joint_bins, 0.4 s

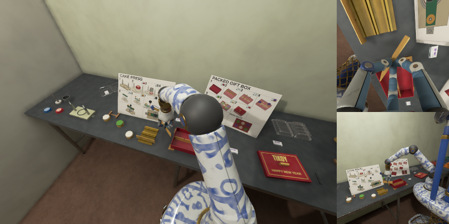R joints -47 37 -10 89 7 54 77, 455 334 105, 1 1 -100, 74 -67 0, 0, tips 0 -9 146, 6 4 145, -5 3 145. Torso joints 508. Base. Camera 16 176 732, 65 21 -73, 31 -95 0

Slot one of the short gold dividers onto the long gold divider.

128 116 114 153 138 119 164 10 128 128 128 128 128 128 128 128 128 128 128 128 128
